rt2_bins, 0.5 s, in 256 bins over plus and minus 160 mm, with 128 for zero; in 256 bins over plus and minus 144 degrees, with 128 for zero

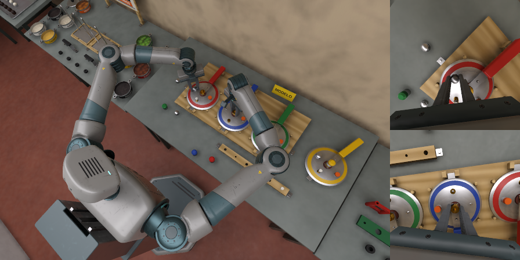R 671 -89 911, 0 0 -100, 28 96 0, 26. L 669 181 900, 1 0 -100, 79 -61 1, 25. Base. Camera 216 -345 1961, 22 32 -92, 61 -78 -12

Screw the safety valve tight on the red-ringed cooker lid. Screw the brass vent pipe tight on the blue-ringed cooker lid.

0 127 129 128 128 128 96 255 128 128 128 128 128 96 255 128 128 128
